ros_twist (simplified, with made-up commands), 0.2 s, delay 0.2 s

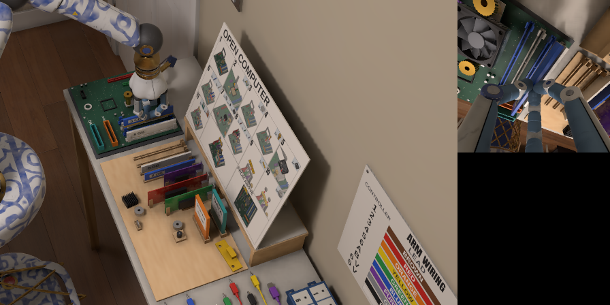R 523 106 79, 0 0 -100, 0 -100 0, 0, tips 0 -10 146, 4 5 145, -6 5 145. Base. Camera 121 -1083 1516, 29 55 -78, 91 -40 6

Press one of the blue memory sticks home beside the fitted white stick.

twist: {linear: {x: 0.001, y: -0.001, z: -0.050}, angular: {x: 0.00, y: 0.00, z: 0.00}}
gripper: {position: 0.043}
thumb: {thumb_x: 0.000, thumb_y: 0.000, thumb_z: 0.000}
index: {index_x: 0.000, index_y: 0.000, index_z: 0.000}
middle: {middle_x: 0.000, middle_y: 0.000, middle_z: 0.000}
cmd_vel: {linear: {x: 0.000, y: 0.000}, angular: {z: 0.00}}
